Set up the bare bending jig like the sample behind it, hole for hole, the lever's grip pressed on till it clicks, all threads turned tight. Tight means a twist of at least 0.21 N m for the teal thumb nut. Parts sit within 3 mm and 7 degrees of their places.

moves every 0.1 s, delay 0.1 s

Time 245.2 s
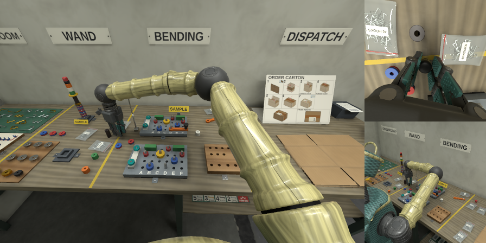C537 R415626395500600500539500592025e528543363 E491537

R513466484e518480498
R525466475
R539472470
R548480469e552478498
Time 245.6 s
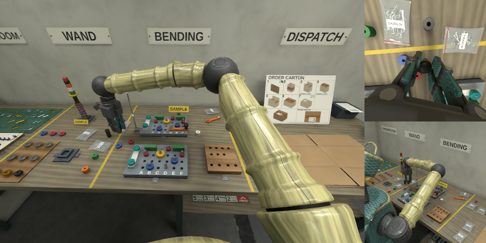C537 R422611387500600501539499592025e541531361 E491537

R556486479e558485498
R562489491e560489496
R563491500e561494495
R563493506e560497493
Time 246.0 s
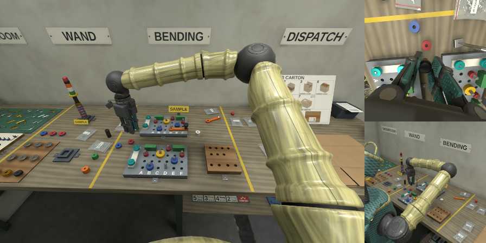C537 R447605380499600501539499592025e568525360 E491537

R563495512e558500491
R563496515e556503489
R562496518500497499500e555506488
R561497521500493499500e551509487
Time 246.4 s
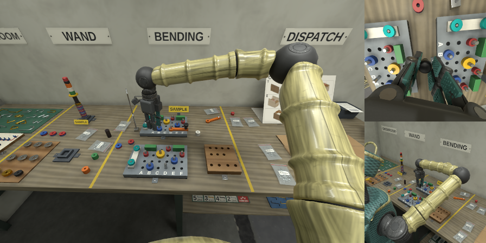C537 R475603385499600500538500592025e593526355 E491537

R559500524500489499500e548512487
R559501527500486499500e545513486
R558501529500484499500e541514486
R556502531500484499500e536515487
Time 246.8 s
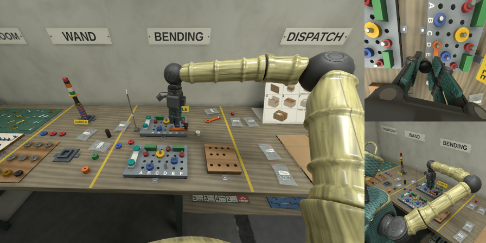C537 R497603394500600500524500597025e609531350 E491537

R555504534500484499500e532515488
R553505535500485499500e528515489
R552505535501485499500e525514489
R552505536501485500500e521513490
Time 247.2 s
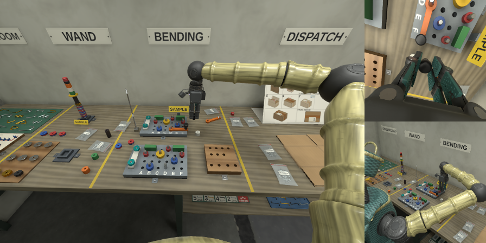C537 R522604408500600499500501600025e624538345 E491537

R551505536501485500500e518513492
R551505536501484499500e515514494
R551507535501485499500
R548509534501486499500
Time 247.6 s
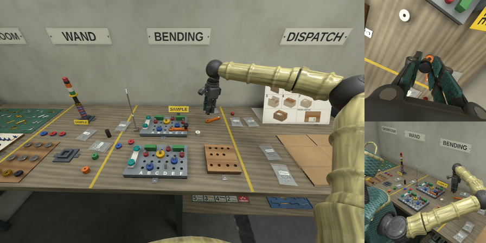C537 R548607426500600500473500596025e633545340 E491537

R539513528501489499500e505512500
R527517520500492499500
R516518512
R506514505501499500500
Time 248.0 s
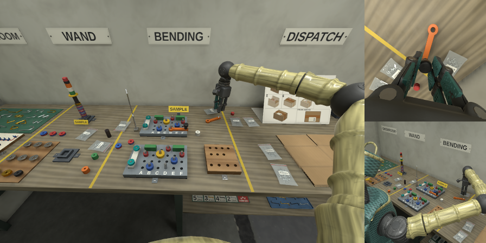C537 R564614437500600499459501591025e635549340 E491537

R501507501
hold
R499500500
hold
hold
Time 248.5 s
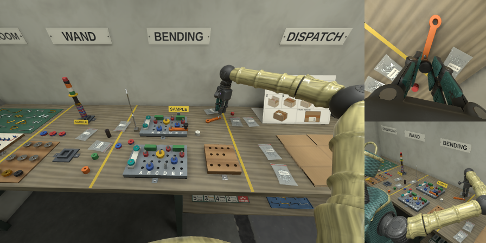C537 R565617438500600500459500591025e635550340 E491537

hold
R499499499
R498498499
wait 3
R498505499
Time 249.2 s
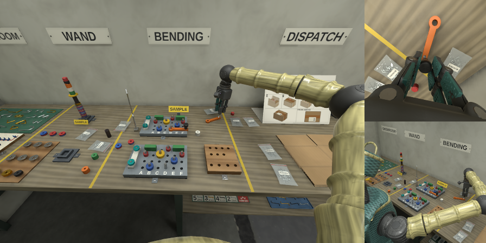C537 R564616438500600500459500591025e635550340 E491537

R496510497
R496508498
hold
hold
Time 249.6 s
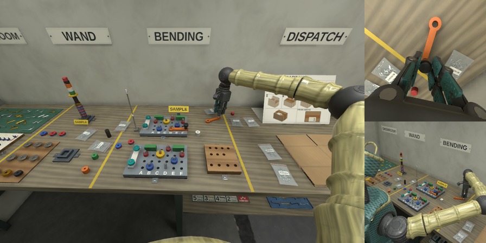C537 R563620437500600500459500591025e635551341 E491537

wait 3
R500500499
R500502499
R500504500
R499504500
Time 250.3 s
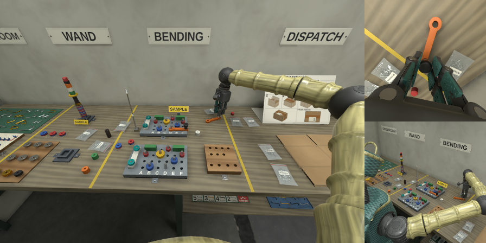C537 R563620437500600500459500591025e635551341 E491537

R499506500
R499508500
R500500500
hold
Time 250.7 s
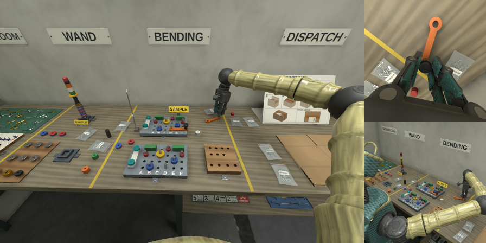C537 R563620437500600500459500591025e635551341 E491537

hold
hold
R499500500
hold
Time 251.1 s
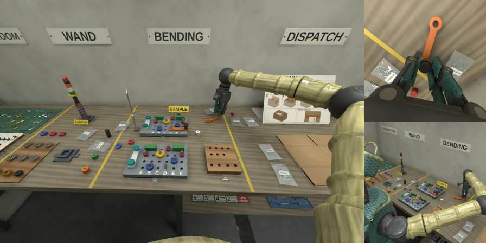C537 R563620437500600500459500591025e635550341 E491537

hold
R501501500
hold
hold
R499499501
